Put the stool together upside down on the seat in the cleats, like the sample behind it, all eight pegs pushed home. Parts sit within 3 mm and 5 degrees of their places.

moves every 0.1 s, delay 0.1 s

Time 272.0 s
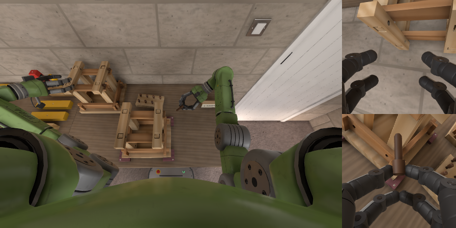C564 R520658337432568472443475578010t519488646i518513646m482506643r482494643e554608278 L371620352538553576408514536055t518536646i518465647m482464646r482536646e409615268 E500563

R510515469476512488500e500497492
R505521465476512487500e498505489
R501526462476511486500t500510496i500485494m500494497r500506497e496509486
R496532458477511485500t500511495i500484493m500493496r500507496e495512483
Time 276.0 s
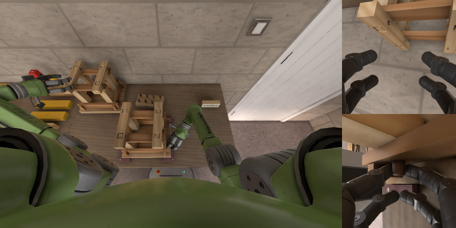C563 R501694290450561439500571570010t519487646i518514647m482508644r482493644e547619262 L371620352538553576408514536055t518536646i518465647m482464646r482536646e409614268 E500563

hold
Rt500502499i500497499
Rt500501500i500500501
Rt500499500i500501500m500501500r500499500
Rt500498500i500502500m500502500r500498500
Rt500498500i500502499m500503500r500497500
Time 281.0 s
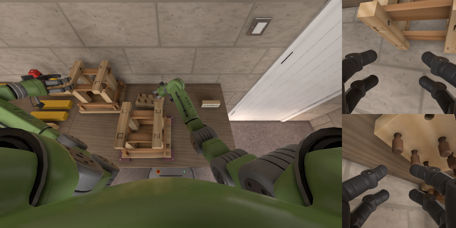C564 R479680383454577545430500429027t519479647i518521647m482521646r482478646e536631282 L371619352538553576408514536055t518536646i518465647m482464646r482536646e410614268 E500563

R501518499
R501521498
R501516499
R501509499
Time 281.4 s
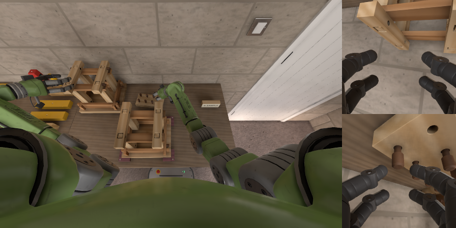C564 R478688383454577545430499429027t519479647i518521647m482521646r482478646e535632283 L371619352538553576408514536055t518536646i518465647m482464646r482536646e410614268 E500563

R501502499
R501500498
Rt500503500i500497500m500498500r500503500
Rt500505500i500495500m500493500r500508500
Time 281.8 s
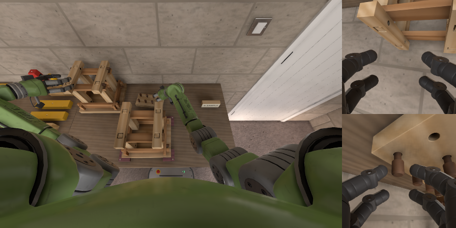C564 R478689383454577545429500429026t519479647i518521647m482521646r482479646e535632283 L371619352538553576408514536055t518536646i518465647m482464646r482536646e410614268 E500563

Rt500505500i500494500m500491500r500510500
Rt500505500i500494500m500496500r500505500
Rt500505500i500494500m500496500r500504500
Rt500503499i500496499m500497499r500504499
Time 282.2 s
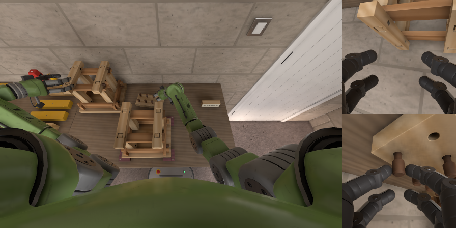C564 R478689383454577545429500429014t519485647i518515647m482514646r482487647e535632283 L371619352538553576408514536055t518536646i518465647m482464646r482536646e410614268 E500563

Rt500507497i500489495m500490496r500511496
Rt500512494i500482491m500484492r500517492
R501498499t500513494i500482491m500485493r500515492
R501493499t500514494i500481492m500487494r500513494
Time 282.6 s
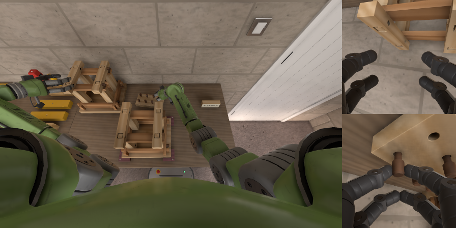C564 R478689383454577545429500429010t519487646i518513646m482506643r482495643e535632283 L371619352538553576408514536055t518536646i518465647m482464646r482536646e410614268 E500563

R501487499
R501484499
R501482499
R501478499
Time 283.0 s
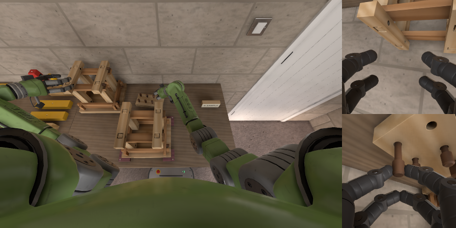C564 R479683382454577545429500429010t519487646i518513646m482506643r482495644e536631282 L371619352538553576408514536055t518536646i518465647m482464646r482536646e410614268 E500563

R501472500
R501470499
R501472499
R500482499
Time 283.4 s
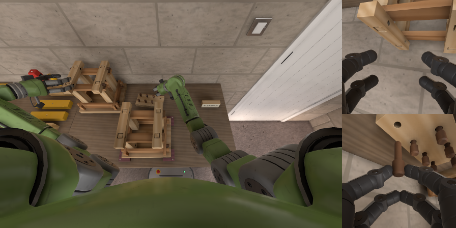C564 R479671383454577545429500429010t519487646i518513646m482506643r482495644e536630282 L371619352538553576408514536055t518536646i518465647m482464646r482536646e410614268 E500563

hold
R501499499
hold
R501499499i500482492m500488495r500511494 B499499500
B494493500
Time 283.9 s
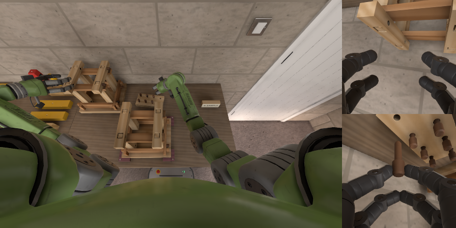C564 R479670383454577545429500429010t519487646i518513646m482506643r482495644e536629283 L371619352538553576408514536055t518536646i518465647m482464646r482536646e410614268 E500563

B486482500
B476469500
B469460500
Rt500512495i500483493m500489495r500511495 B466458500
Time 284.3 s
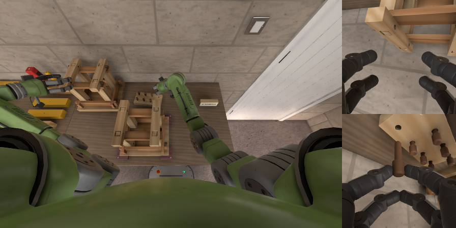C564 R480670381455577545429500429010t519487646i518513646m482506644r482495644e541629278 L373620350538553575408514536055t518536646i518465647m482464646r482536646e416614263 E500563

B468460500
B474468500
B484479500
hold
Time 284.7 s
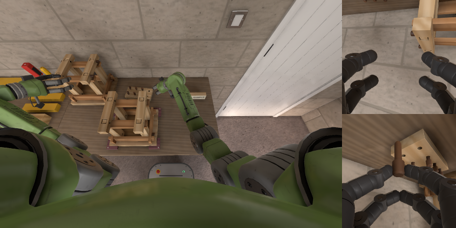C563 R477669384454576545430499429010t519487646i518513646m482506644r482495644e533629285 L370618353537553576408513536055t518536646i518465647m482464646r482536646e407614270 E500563

hold
Ri500484493m500490495r500510495
hold
hold
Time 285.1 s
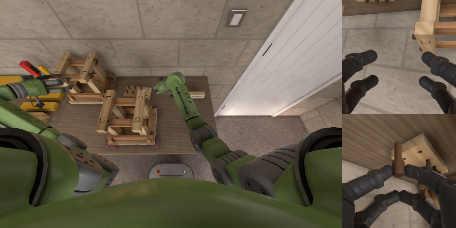C564 R479670382455577545429500429010t519487646i518513646m482506644r482495644e537629282 L371620352538554575408514536055t518536646i518465647m482464646r482536646e411613267 E500563

hold
hold
hold
hold
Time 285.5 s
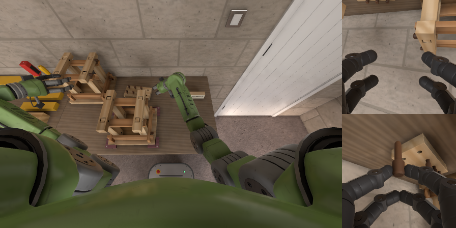C563 R478669383454577545429499429010t519487646i518513646m482506644r482495644e535629284 L371619352538553576408513536055t518536646i518465647m482464646r482536646e409614269 E500563

hold
R501497495496504500500
R503494489492508501500
R503491484488512502500
